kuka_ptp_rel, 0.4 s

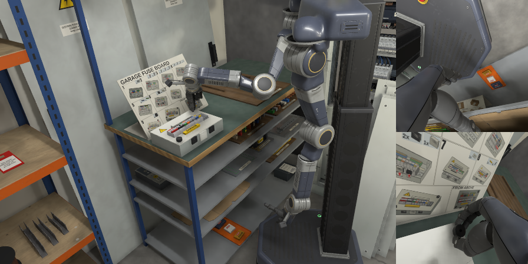R joints -50 52 54 64 -76 -90 75, 555 -131 941, 0 -1 -100, 25 -97 1, 19, tips 15 28 124, 24 62 125, 6 63 125, -10 42 57, -21 42 52. L joints 37 -10 2 18 70 -37 48, 171 93 512, 72 -58 -38, 49 6 87, 96, tips 15 12 123, 21 -106 124, 4 -106 125, -13 -107 122, -28 -104 102. Torso joints 660. Base. Camera 162 1231 1616, 23 -84 -50, -97 -21 -10

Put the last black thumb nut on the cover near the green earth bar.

R: PTP_REL {A1 -0.05, A2 -0.04, A3 -0.04, A4 0.07, A5 0.03, A6 -0.04, A7 0.01}
R: GRIP(27.9)
R: SET_thumb({thumb_x -1.8, thumb_y -12.5, thumb_z 2.0})
R: SET_index({index_x 0.9, index_y 9.2, index_z 1.6})
R: SET_middle({middle_x 0.1, middle_y 7.0, middle_z 1.2})
L: PTP_REL {A1 -0.02, A2 0.03, A3 0.10, A4 -0.07, A5 0.01, A6 -0.02, A7 -0.10}
